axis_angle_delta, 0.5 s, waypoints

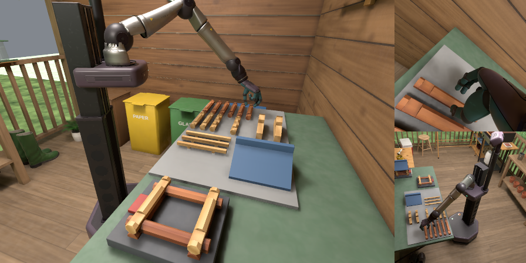R 702 80 72, 0 -1 -100, 92 -40 0, 32, tips 16 23 124, 24 70 126, 6 70 125, -10 40 66, -21 39 59. Base. Camera 305 -966 438, 9 89 -45, 100 -9 2

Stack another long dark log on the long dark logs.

position: 0.0 -0.1 -3.8; gripper: 3.1; thumb: 0.0 0.1 0.0; index: 0.0 0.0 0.0; middle: 0.0 0.0 0.0; ring: 0.0 0.0 0.0; little: 0.0 0.0 0.0
base: 0.0 0.0 0.0
